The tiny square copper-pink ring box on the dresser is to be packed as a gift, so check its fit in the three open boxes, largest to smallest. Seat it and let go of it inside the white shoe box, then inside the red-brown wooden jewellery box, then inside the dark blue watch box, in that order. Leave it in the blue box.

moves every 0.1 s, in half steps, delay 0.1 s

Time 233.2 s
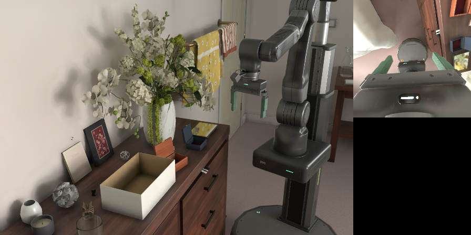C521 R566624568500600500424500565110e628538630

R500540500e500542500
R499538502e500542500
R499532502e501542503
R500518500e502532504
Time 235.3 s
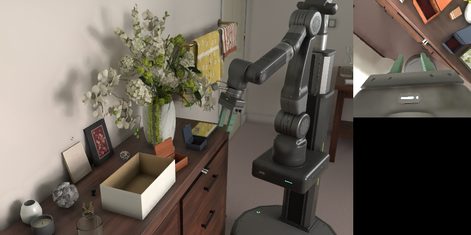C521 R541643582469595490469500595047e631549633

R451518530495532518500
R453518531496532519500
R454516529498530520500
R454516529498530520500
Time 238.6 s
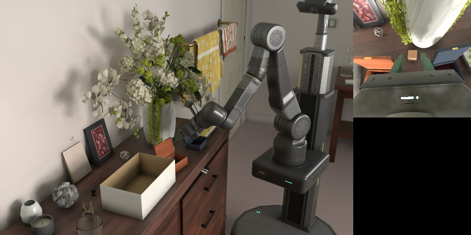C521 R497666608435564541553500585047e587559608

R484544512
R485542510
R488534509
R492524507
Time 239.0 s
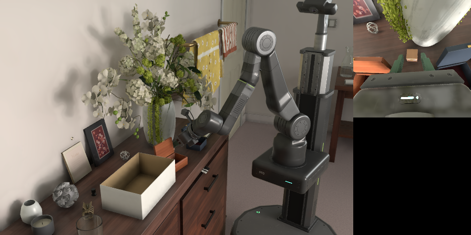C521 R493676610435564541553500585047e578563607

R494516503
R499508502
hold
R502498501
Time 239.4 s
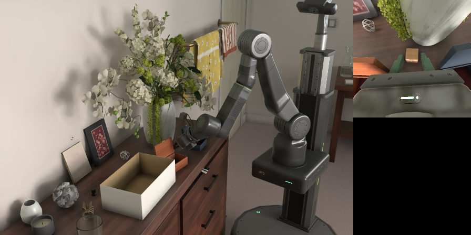C521 R492678610435564541553500585047e576565607

R502498501500500500483
hold
hold
hold
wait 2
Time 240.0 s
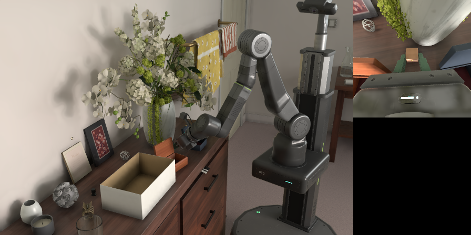C521 R492678610435564541553500585033e576565607

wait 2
R514492499500500500506
R531486494
R552476486499496502500
R563466474500490500500
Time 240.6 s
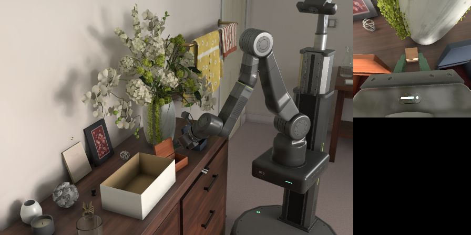C521 R496676610435564540553500585033e581562607

R559454453500480500500
R546446434499470497500
R525446424498464495500
R500448419497462494500
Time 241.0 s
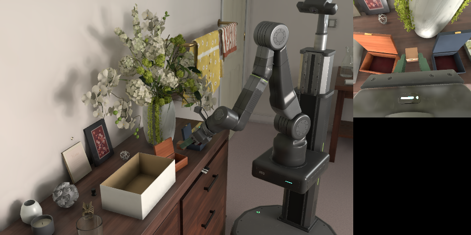C521 R508666598430565528537500593033e597555610

R477450415496464491500
R464452413498464487500
R455456413498464487500
R453460413500464488500
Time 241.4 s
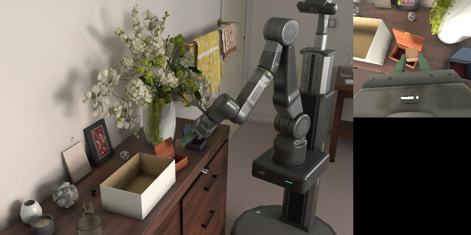C521 R501654577431572505507500600033e601554610

R451466417500464491500
R451472419501464494500
R454480423501462498500
R455488426500462500500
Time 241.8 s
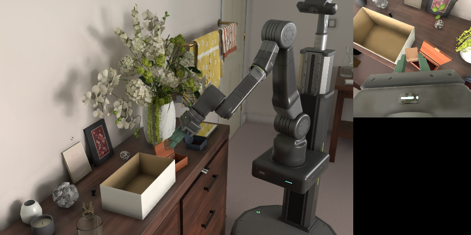C521 R491649561436576489483500599033e596557604

R457494430500462504500
R458500432499462506500
R461504434496464507500
R462504437496464507500
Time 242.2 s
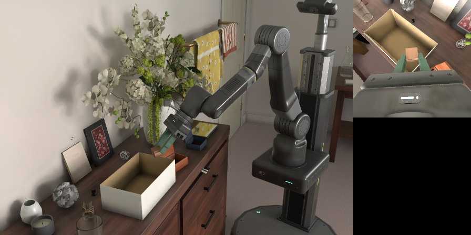C521 R481649545440574471456500590033e588561598

R463506440495464509500
R465508441495464509500
R466508439495462509500
R467506437494462506500
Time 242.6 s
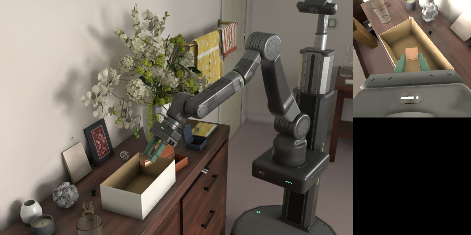C521 R472651530447569450431500573033e578568594

R465506436493462505500
R466506435493464505500
R467506440495466504500
R473506446499470502500
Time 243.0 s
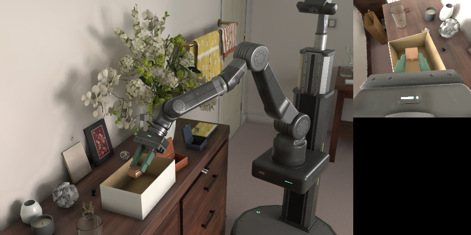C521 R464652518459565436416500554033e566577589

R481508461499478502500
R488510477497486501500
R496506491
R501502498500498500500
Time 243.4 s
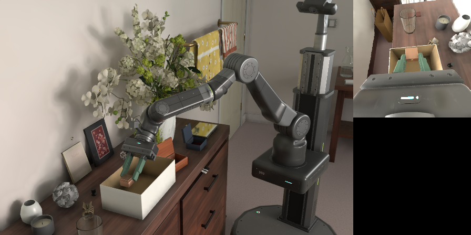C521 R460655510468564430409500541033e560584586

R503496499
hold
R502500501
R502510501
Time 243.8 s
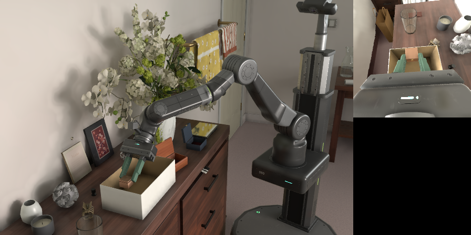C521 R460655510468564430409500541033e560584586

R501522498
R502540497
R502556497
R503562499
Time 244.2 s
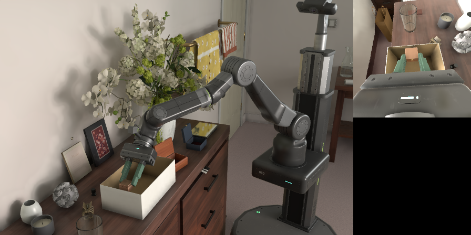C521 R460662509468564430409500541033e557587585

R503556499
R503546499
R502534501
R502524501
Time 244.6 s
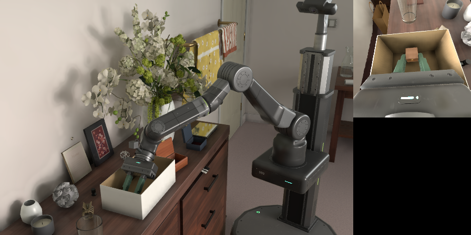C521 R460674509468564430409500541033e554591583

R502516501500500500517
hold
R502500501
hold
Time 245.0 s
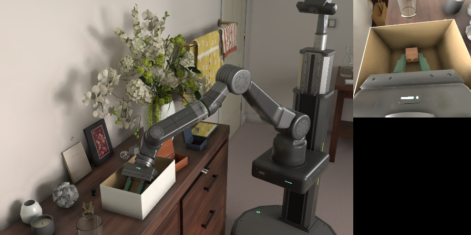C521 R460677509468564430409500541043e554592583

hold
hold
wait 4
R503498499505500498500
R503498499509500496500
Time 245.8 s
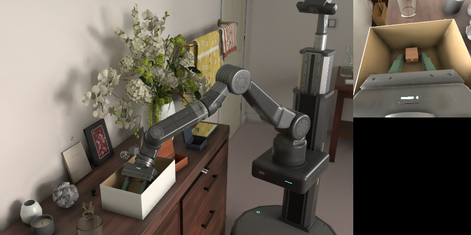C521 R460677509469565431409500541050e554593583

R502498497516500493500
R500500496524500491500
R499502493530500487500
R499500493531500486500
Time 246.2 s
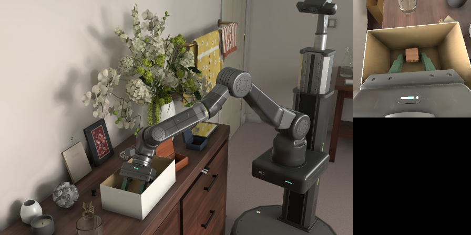C521 R460677508474578443409500541050e554596578

R499500497530500487500
R501498498527502490500
R501498498518502492500
R501498498512500495500
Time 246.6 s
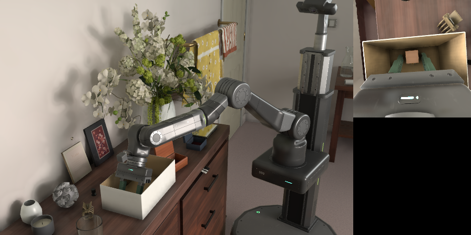C521 R459677507482590460409500542050e552604572

hold
hold
R502498501500500500500
R502498501500500500480
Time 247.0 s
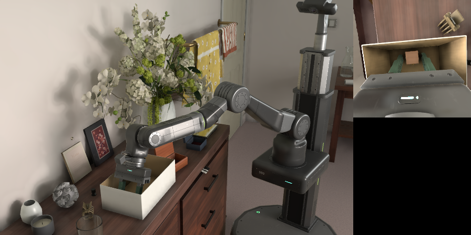C521 R459678507482591461409500541050e551606571

hold
hold
hold
R503498499
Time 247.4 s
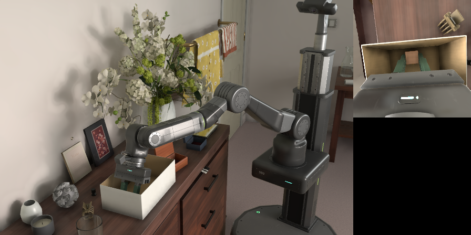C521 R459678507482591461409500541033e551606571

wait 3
R502484501500500500496
R502468504500502500500
R507458511500506500500
R511460520500510500500
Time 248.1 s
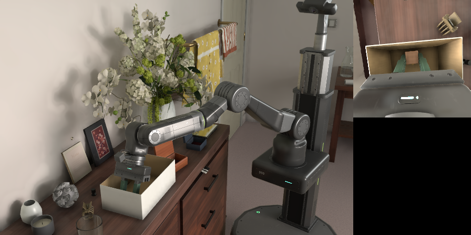C521 R459673507482591462409500542033e552603572

R517462535500518500500
R522468547500528500500
R528470555500532500500
R529472558500534500500
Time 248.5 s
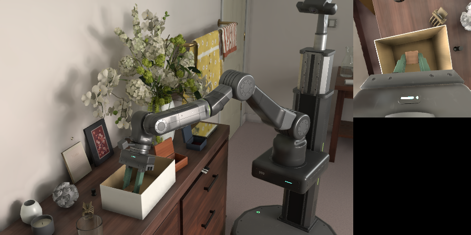C521 R463666516476590465418500557033e559590578

R529472558502536501500
R528474555502536501500
R526474552500536500500
R524472551500536500500
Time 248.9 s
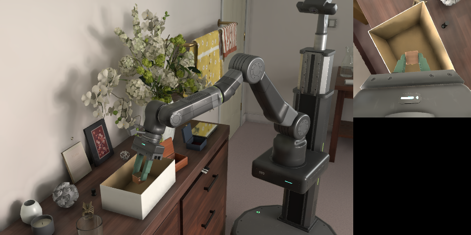C521 R469661528467590473436500577033e568578584

R525470549500538500500
R526470547500538500500
R525472549500536500500
R525474549500536500500
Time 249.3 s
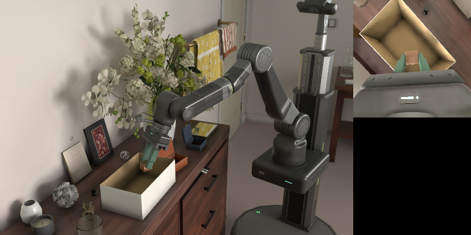C521 R475654540460590484463500593033e576571589

R525476549500536500500
R527478550500536500500
R528482553500536500500
R528486553500536500500
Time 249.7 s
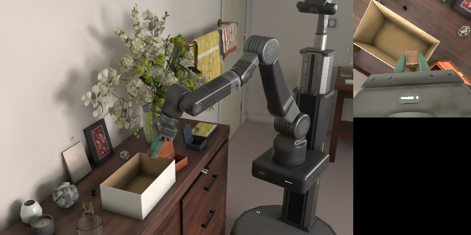C521 R479650549458590494486500599033e582566594

R528492553500536500500
R529498551500538500500
R527508550500538500500
R528516548500536500500
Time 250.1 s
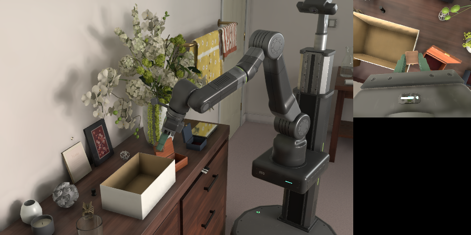C521 R486650562458590507517501598033e586562597

R526526547501536498500
R527532545501536498500
R526536543500536500500
R525536542500536500500
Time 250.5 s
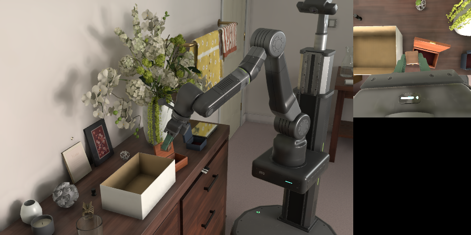C521 R491657571462591518543500590033e587562598

R522532538500530500500
R518530529500524500500
R514526520500516500500
R507524511500510500500
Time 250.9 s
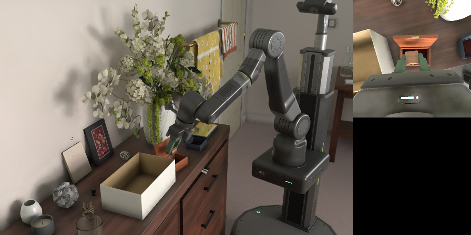C521 R495664578466591525559500580033e585563598

R504514505
hold
hold
hold
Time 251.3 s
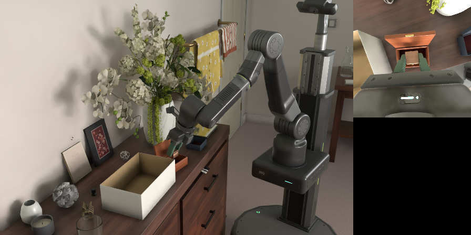C521 R495666578466591526561500579033e584563597

R502506501
R502518501
R502530501
R502536501
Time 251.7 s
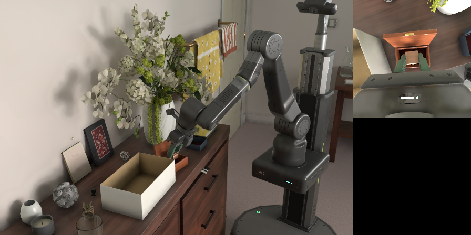C521 R495671578466591526561500579033e583564596

R502532501
R502524501
R502520501
R502516501500500500516
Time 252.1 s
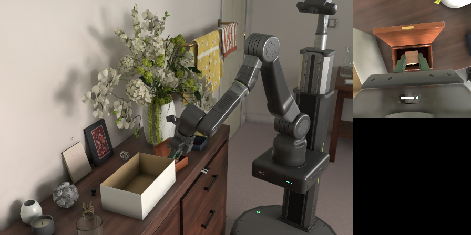C521 R495676578466591526561500579033e580566594

hold
hold
hold
hold
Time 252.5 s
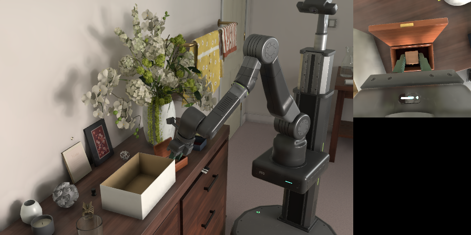C521 R495677578466591526561500579049e580567594

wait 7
R502500501500500500481
hold
hold
hold
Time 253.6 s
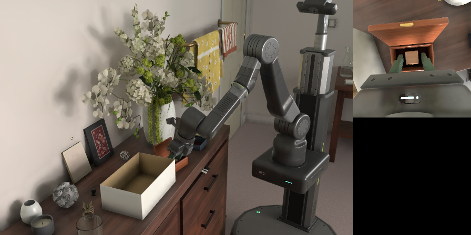C521 R495677578467591526561500579049e579567594

hold
hold
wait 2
R502484501500500500506
R503470502
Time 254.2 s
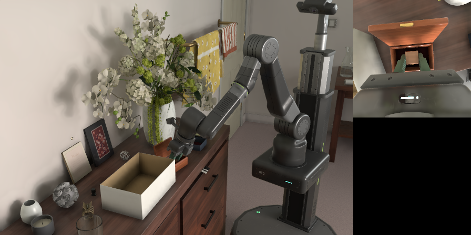C521 R495675578467591526561500579033e580567594

R510460510499498502500
R520458521500496500500
R533458539500494500500
R544460557502492501500
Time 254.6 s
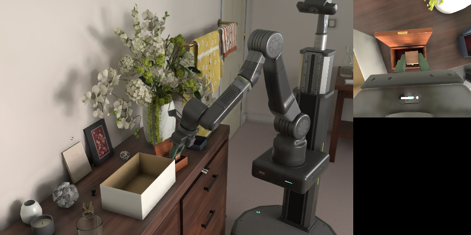C521 R500667585465591524558500582033e587561600

R552474571502490501500
R552492578500490500500
R554502583500488500500
R554504588500488500500
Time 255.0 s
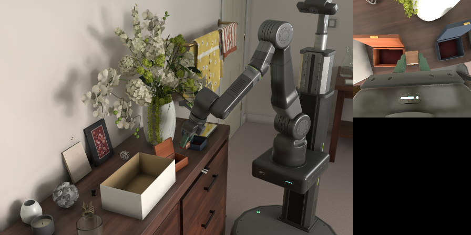C521 R510665599463590522552500586033e598555611

R550504590500488500500
R543502591501488498500
R532498581501490498500
R521498565500492500500
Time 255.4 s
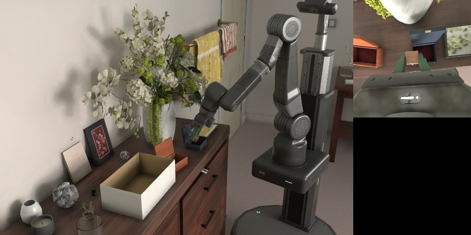C521 R519666618462591518544500590033e608551621

R511506541
R507512520502498501500
R503510506
hold
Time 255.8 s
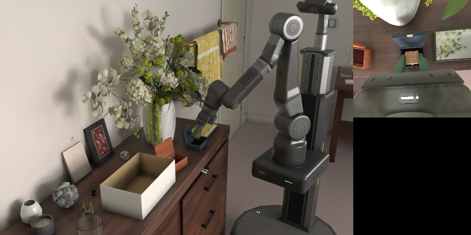C521 R521668624461590517541500591033e609551623

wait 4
R498500499
hold
hold
hold
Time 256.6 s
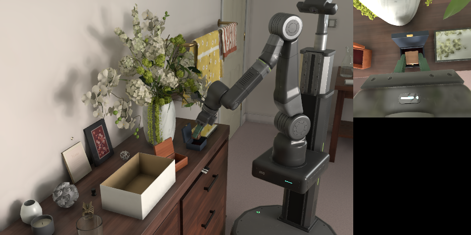C521 R520668624461590518541500591033e608551622

R502512501
R502526501
R502534501
R501534498
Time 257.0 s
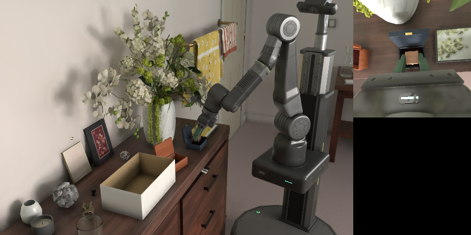C521 R521674625461590518542500591033e604552621

R501530498
R501522498500500500510
R503512499498500499508
hold
